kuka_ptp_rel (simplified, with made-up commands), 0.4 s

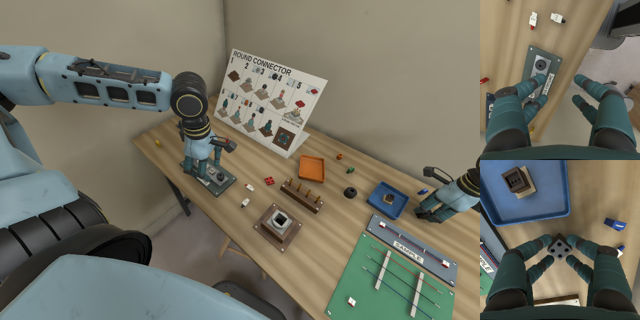R joints 84 41 -99 52 94 -77 41, 592 -364 830, 0 0 -100, 87 -49 0, 20, tips 19 -19 130, 19 17 130, -19 17 130, -19 -17 130. L joints -31 114 32 133 104 -75 60, 356 261 948, 0 0 -100, -99 -11 0, 40, tips 18 28 131, 19 -28 131, -19 -28 131, -19 28 131. Torso joints 659. Base. Camera 122 35 1354, 57 29 -77, 45 -89 0

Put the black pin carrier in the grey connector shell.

R: GRIP(15.3)
R: SET_thumb({thumb_x 0.0, thumb_y 5.7, thumb_z -0.2})
R: SET_index({index_x 0.0, index_y -5.3, index_z -0.1})
R: SET_middle({middle_x 0.0, middle_y -5.6, middle_z -0.4})
R: SET_ring({ring_x 0.0, ring_y 5.2, ring_z 0.2})
L: GRIP(39.2)
